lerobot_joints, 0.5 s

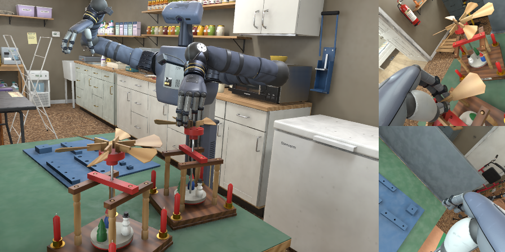R joints 114 56 -70 115 88 -102 57, 461 -228 412, 0 0 -100, 100 0 0, 96, tips 15 -12 123, 21 106 124, 4 106 125, -13 107 122, -28 104 102. L joints 101 74 -90 101 56 -79 67, 572 471 257, 12 3 -99, -78 -62 -11, 0, tips 15 -40 124, 24 -56 125, 7 -56 126, -10 -43 55, -22 -42 51. Torso joints 701. Base. Camera 1236 1057 466, -74 -63 -24, -66 75 5
{"right_j1.pos": 114.3, "right_j2.pos": 56.1, "right_j3.pos": -70.0, "right_j4.pos": 115.0, "right_j5.pos": 87.6, "right_j6.pos": -101.5, "right_j7.pos": 57.4, "right_grip.pos": 100, "right_thumb_x.pos": 15.0, "right_thumb_y.pos": -12.0, "right_thumb_z.pos": 123.1, "right_index_x.pos": 21.1, "right_index_y.pos": 105.7, "right_index_z.pos": 124.2, "right_middle_x.pos": 4.0, "right_middle_y.pos": 106.3, "right_middle_z.pos": 125.3, "right_ring_x.pos": -12.5, "right_ring_y.pos": 106.7, "right_ring_z.pos": 121.6, "right_little_x.pos": -28.1, "right_little_y.pos": 104.4, "right_little_z.pos": 102.2, "left_j1.pos": 100.7, "left_j2.pos": 73.8, "left_j3.pos": -89.6, "left_j4.pos": 101.0, "left_j5.pos": 56.3, "left_j6.pos": -79.4, "left_j7.pos": 67.1, "left_grip.pos": 0, "left_thumb_x.pos": 14.6, "left_thumb_y.pos": -40.4, "left_thumb_z.pos": 124.5, "left_index_x.pos": 24.0, "left_index_y.pos": -55.5, "left_index_z.pos": 125.2, "left_middle_x.pos": 6.9, "left_middle_y.pos": -55.5, "left_middle_z.pos": 125.5, "left_ring_x.pos": -10.5, "left_ring_y.pos": -42.9, "left_ring_z.pos": 55.5, "left_little_x.pos": -22.1, "left_little_y.pos": -41.5, "left_little_z.pos": 50.6, "t1.pos": 701.3, "forward.pos": 0.0, "left.pos": 0.0, "turn_left.pos": 0.0}

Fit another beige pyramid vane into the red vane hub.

{"right_j1.pos": 114.3, "right_j2.pos": 56.1, "right_j3.pos": -70.0, "right_j4.pos": 114.9, "right_j5.pos": 87.6, "right_j6.pos": -101.5, "right_j7.pos": 57.4, "right_grip.pos": 100, "right_thumb_x.pos": 14.9, "right_thumb_y.pos": -12.0, "right_thumb_z.pos": 123.1, "right_index_x.pos": 21.1, "right_index_y.pos": 105.6, "right_index_z.pos": 124.3, "right_middle_x.pos": 3.9, "right_middle_y.pos": 106.3, "right_middle_z.pos": 125.3, "right_ring_x.pos": -12.6, "right_ring_y.pos": 106.7, "right_ring_z.pos": 121.6, "right_little_x.pos": -28.2, "right_little_y.pos": 104.3, "right_little_z.pos": 102.2, "left_j1.pos": 99.5, "left_j2.pos": 78.1, "left_j3.pos": -86.2, "left_j4.pos": 96.8, "left_j5.pos": 73.7, "left_j6.pos": -68.2, "left_j7.pos": 34.7, "left_grip.pos": 0, "left_thumb_x.pos": 15.6, "left_thumb_y.pos": -54.5, "left_thumb_z.pos": 119.5, "left_index_x.pos": 22.2, "left_index_y.pos": -48.5, "left_index_z.pos": 122.6, "left_middle_x.pos": 5.8, "left_middle_y.pos": -48.3, "left_middle_z.pos": 122.0, "left_ring_x.pos": -10.2, "left_ring_y.pos": -42.8, "left_ring_z.pos": 55.5, "left_little_x.pos": -21.7, "left_little_y.pos": -41.5, "left_little_z.pos": 50.5, "t1.pos": 701.3, "forward.pos": 0.0, "left.pos": 0.0, "turn_left.pos": 0.0}
